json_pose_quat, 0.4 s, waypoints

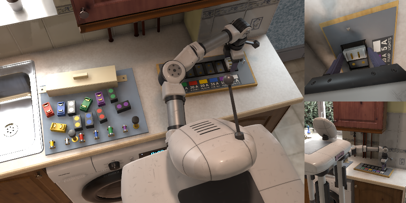R 716 -406 48, 0 -1 -100, -99 14 0, 71. Base. Camera -58 200 1252, 49 -14 -86, -30 -95 -1
{"arm": {"position": [0.716, -0.406, 0.048], "rotation": [0.002, 0.654, -0.756, 0.003], "gripper": 0.071}, "base": [0.000, 0.000, 0.000]}

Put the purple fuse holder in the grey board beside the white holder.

{"arm": {"position": [0.716, -0.406, 0.055], "rotation": [0.003, 0.654, -0.756, 0.003], "gripper": 0.076}}
